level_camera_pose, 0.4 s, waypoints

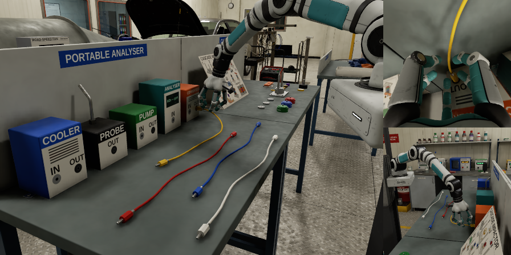R 86 356 1358, -21 97 13, -94 -24 25, 48, tips 0 -32 147, 30 -10 146, 19 26 146, -19 26 147, -30 -10 146. Base. Camera 419, 0 32 95, 100 0 0
R522589589479597513406476525048t500500500i500500500m500500500r500500500l500500500 B500500500

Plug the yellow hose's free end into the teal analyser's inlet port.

R522581577480598507402480502048m500501500r500501500l499500500
